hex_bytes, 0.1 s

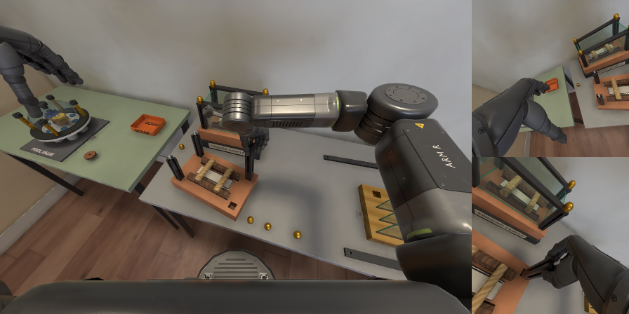R 51 437 382, 6 99 -14, 47 10 87, 20, tips 15 27 124, 21 61 126, 3 62 126, -12 55 122, -28 57 109. L -357 178 302, 0 100 0, 0 0 -100, 96, tips 15 12 123, 21 -106 124, 4 -106 125, -13 -107 122, -28 -104 102. Base. Head 0 51. Camera 650, 0 79 62, 100 0 0

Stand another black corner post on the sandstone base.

80680781D800800800F2D800800800800800800800800800800800800800800800800800800800800800000800800800800800800800800800800800800800800800800800800800800
